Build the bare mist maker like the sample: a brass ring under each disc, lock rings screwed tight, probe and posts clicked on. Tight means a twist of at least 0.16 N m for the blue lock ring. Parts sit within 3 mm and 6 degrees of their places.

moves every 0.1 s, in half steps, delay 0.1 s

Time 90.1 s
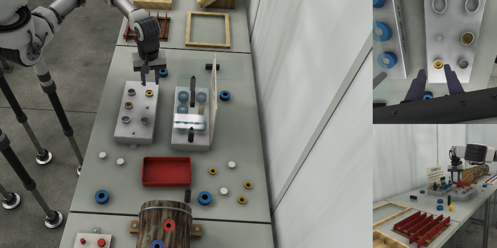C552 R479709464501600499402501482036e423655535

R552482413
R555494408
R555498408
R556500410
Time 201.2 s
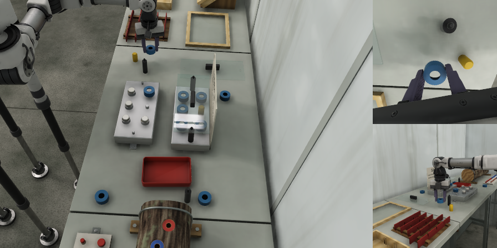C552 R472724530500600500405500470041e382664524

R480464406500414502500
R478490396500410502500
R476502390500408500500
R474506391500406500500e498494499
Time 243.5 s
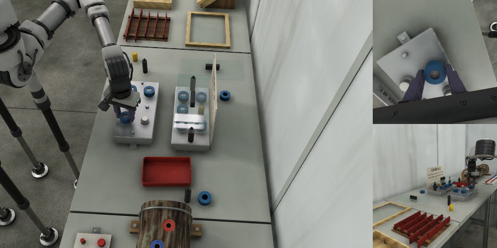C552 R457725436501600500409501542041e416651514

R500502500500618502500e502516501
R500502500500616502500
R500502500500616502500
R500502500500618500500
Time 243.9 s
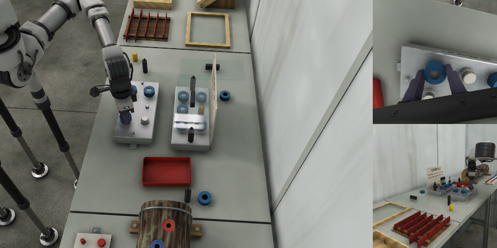C552 R457725436501600500474500596041e416654515

R500502498500618500500
R500502498500616500500
R500502498498608500500
R500500498500570500500
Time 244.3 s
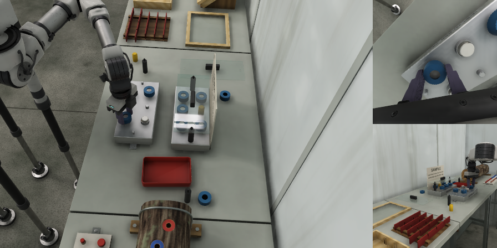C552 R457725436501600500557500582041e416655515

R500500498500526500500
hold
hold
R500500498500500500510
R500500498498500500509
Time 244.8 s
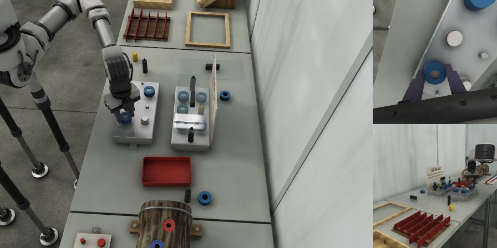C552 R457725436501600500579499561041e416655515

hold
R500500498500498500500
hold
hold
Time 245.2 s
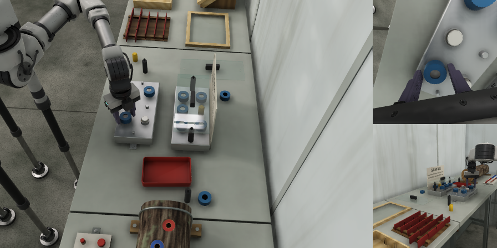C552 R457725435501600500579499561050e416656515

R500500502500494500500
R500500502500468500500
R500500500500438500500
R500500500500414500500e500500500
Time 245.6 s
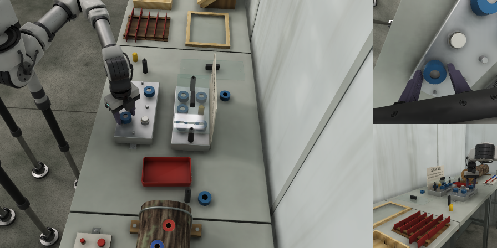C552 R457725436501600500568499573050e416655515

R500500500500398500500
R500500500500390500500
R500500500500388500500
R500500500500388500500
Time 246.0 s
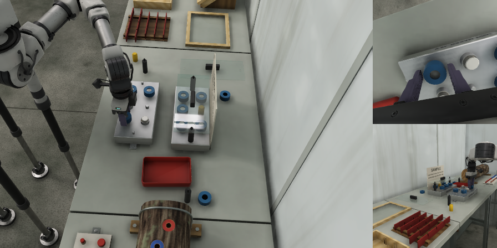C552 R457725436500600500499500600050e416654515

R500500500500388500500
R500500500500388500500e501500498
R500500500500388500500
R500500500500388500500
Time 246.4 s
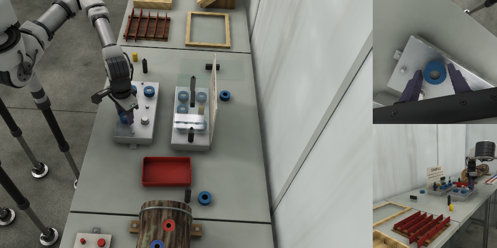C552 R457725436500600500425500566050e416653515

R500500500502388500500
R500500500502388500500
R500500500500388500500
R500500500500388500500
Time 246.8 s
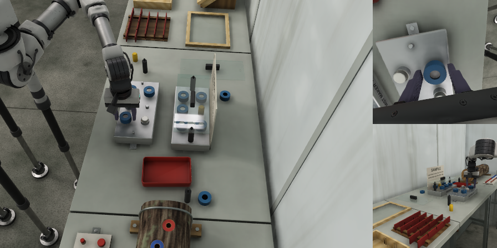C552 R457725436500600500401500488050e416650514

R500500500500388500500
R500500500500388500500e500494498
R500500500502388500500
R500500500502388500500
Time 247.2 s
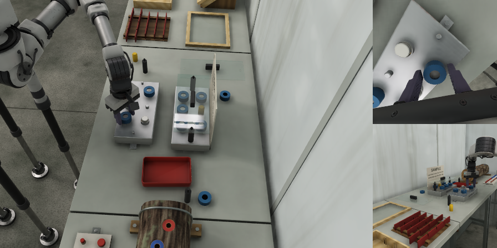C552 R457725436500600500442500418050e416648514

R500500500500388498500
R500500500500388498500
R500500500500392500500e501492496
R500500500500414500500
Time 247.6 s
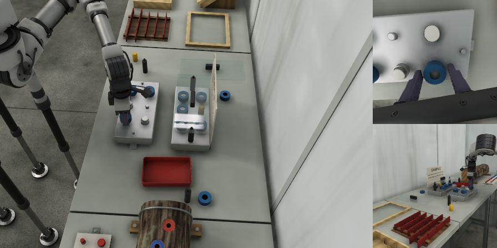C552 R457725436500600500522499402050e416645513

R500500500502442500485
R500500500502472500500
R500500500500492500500
hold
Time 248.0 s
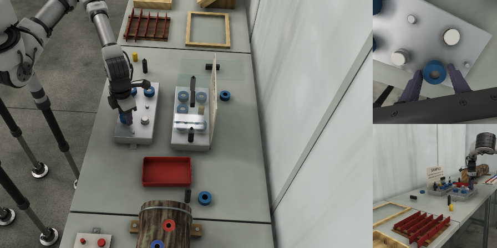C552 R457725436501600500555500417050e416643512

hold
hold
R500500500500506500500
R500500500500530500492
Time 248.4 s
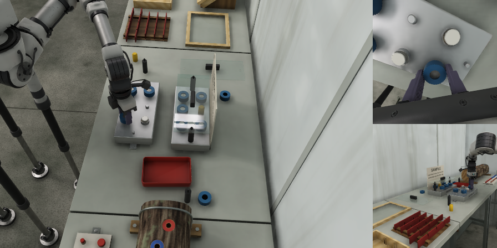C552 R457725436500600500555500416041e416643512

R500500500498562500500
R500500500498590500500
R500500500500608500500
R500500500500614500500
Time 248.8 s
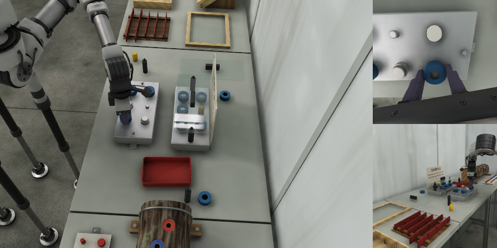C552 R457725436501600500506500400041e416645513

R500500500498616500500e499524504
R500500500499616502500
R500500500499616502500
R500500500499618502500
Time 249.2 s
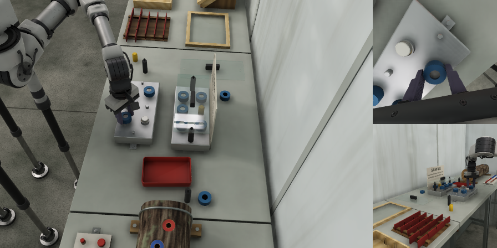C552 R457725436501600500428501430041e416648514

R500500498499618502500
R500500500499616502500
R500500500499616502500
R500500500499618502500
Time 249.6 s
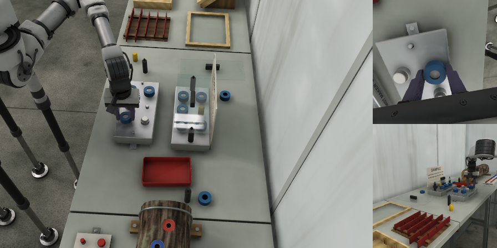C552 R457725436501600500401501510041e416650514

R500500500500618502500
R500500500500616502500
R500500500500616502500
R500500500500618502500
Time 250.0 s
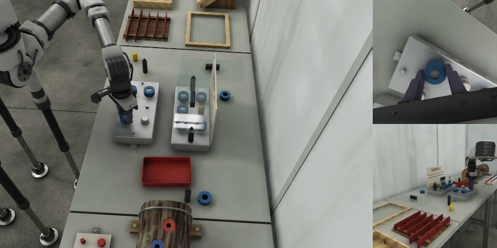C552 R457725436501600500444501583041e416653515

R500500500500618500500
R500500500500616500500e500514502
R500500498500616500500
R500500498500618500500
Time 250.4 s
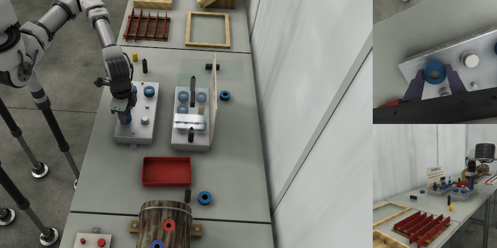C552 R457725436500600500528500596041e416655515

R500500498500610500500
R500500500500568500500
R500500500500524500500
hold
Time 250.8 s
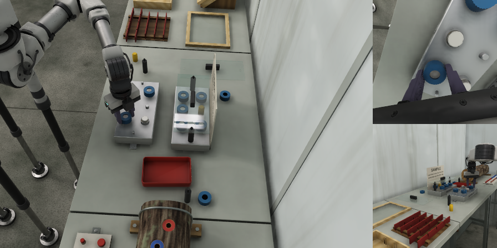C552 R457725436500600500579500561041e416656515

hold
R500500498500500500510
R500500498500500500509
hold
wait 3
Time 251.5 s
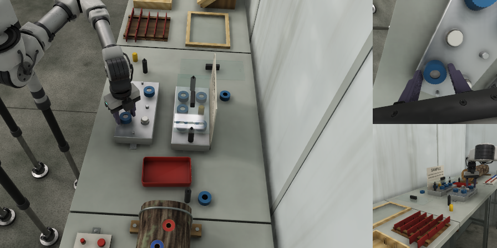C552 R457725435500600500579500561050e416656515

R500500502500496500500
R500500500500470500500
R500500500500438500500
R500500500500412500500
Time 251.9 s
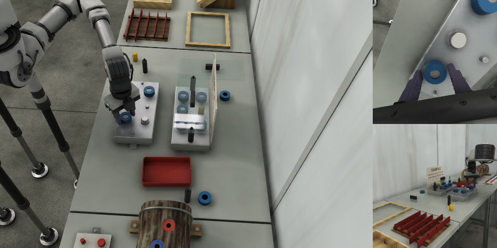C552 R457725435500600500569500573050e416656515

R500500500500396500500
R500500500500390500500e501498498
R500500500500388500500
R500500500500388500500
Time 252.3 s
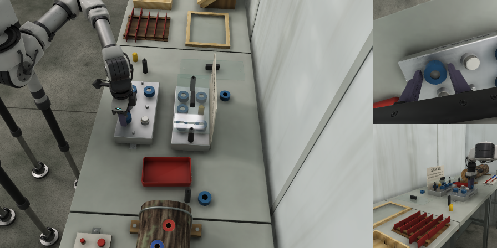C552 R457725435500600500499500600050e416654515

R500500500502388500500
R500500500502388500500
R500500500500388500500
R500500500500388500500e498496500
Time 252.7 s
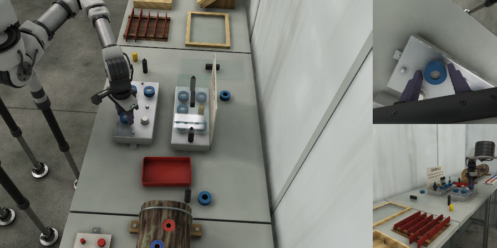C552 R457725435500600500425500566050e416652514

R500500502500388500500
R500500500500388500500
R500500500500388500500
R500500500500388500500e498492500
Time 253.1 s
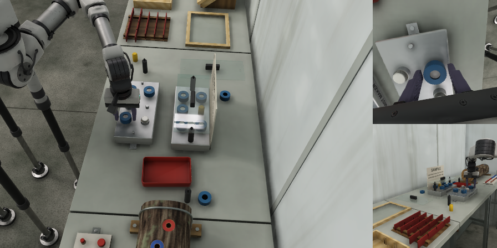C552 R457725435500600500401500488050e416651514

R500500500502388500500
R500500500502388500500
R500500500500388500500e500494498
R500500500500388498500
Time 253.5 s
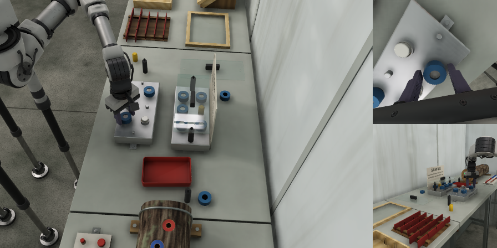C552 R457725436500600500442500418050e416648513

R500500500501388498500
R500500500502388500500
R500500500500392500500
R500500500500416500500
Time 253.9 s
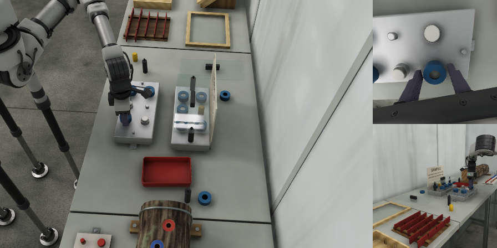C552 R457725436500600500522500402050e416646513

R500500500500444500485
R500500500500470500500
hold
hold
